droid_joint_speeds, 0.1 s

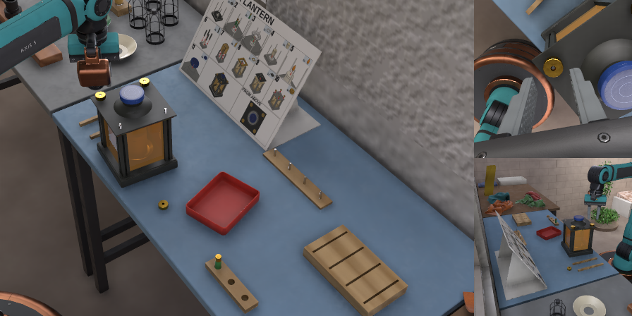R joints 6 -9 99 0 90 136, 557 -54 1059, 0 0 -100, 62 -79 0, 36. Base. Camera -427 -956 2105, 63 33 -70, 50 -86 4

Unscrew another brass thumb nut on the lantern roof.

[0.00, 0.00, 0.11, 0.00, -0.11, 0.00, 0.67, 0.000, 0.000, 0.00]
